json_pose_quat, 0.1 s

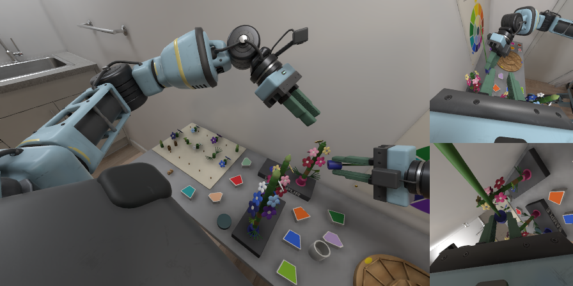R 590 20 202, 16 81 -56, -34 -48 -81, 24. L 538 121 330, 11 -86 -50, -99 -12 0, 27. Base. Head 44 42. Camera 177 58 523, 53 52 -67, 70 -71 0
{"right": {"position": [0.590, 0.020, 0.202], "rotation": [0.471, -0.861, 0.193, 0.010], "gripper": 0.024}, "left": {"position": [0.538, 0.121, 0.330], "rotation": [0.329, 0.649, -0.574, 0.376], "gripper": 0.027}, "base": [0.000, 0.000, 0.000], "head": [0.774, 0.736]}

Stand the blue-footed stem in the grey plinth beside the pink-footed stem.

{"right": {"position": [0.583, 0.024, 0.215], "rotation": [0.466, -0.877, 0.116, -0.017], "gripper": 0.000}}
